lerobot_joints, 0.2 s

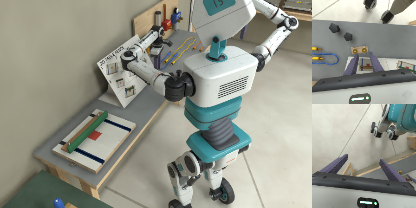R joints 155 67 -115 111 126 -115 46, 310 -340 292, -1 0 -100, 0 100 0, 128. L joints 93 19 -82 80 91 -99 106, 508 73 97, -1 0 -100, -71 71 0, 42. Torso joints 329. Base. Camera -721 756 965, 68 -37 -63, -48 -88 0
{"right_j1.pos": 155.5, "right_j2.pos": 67.5, "right_j3.pos": -115.2, "right_j4.pos": 110.6, "right_j5.pos": 126.4, "right_j6.pos": -115.2, "right_j7.pos": 45.9, "right_grip.pos": 100, "left_j1.pos": 92.6, "left_j2.pos": 19.1, "left_j3.pos": -82.5, "left_j4.pos": 79.9, "left_j5.pos": 91.4, "left_j6.pos": -98.8, "left_j7.pos": 106.0, "left_grip.pos": 33, "t1.pos": 329.2, "forward.pos": 0.0, "left.pos": 0.0, "turn_left.pos": 0.0}

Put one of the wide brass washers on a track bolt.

{"right_j1.pos": 155.5, "right_j2.pos": 67.5, "right_j3.pos": -115.3, "right_j4.pos": 110.6, "right_j5.pos": 126.3, "right_j6.pos": -115.2, "right_j7.pos": 45.9, "right_grip.pos": 100, "left_j1.pos": 90.2, "left_j2.pos": 20.1, "left_j3.pos": -83.3, "left_j4.pos": 81.5, "left_j5.pos": 89.3, "left_j6.pos": -96.4, "left_j7.pos": 104.3, "left_grip.pos": 33, "t1.pos": 329.1, "forward.pos": 0.1, "left.pos": 0.1, "turn_left.pos": 0.0}
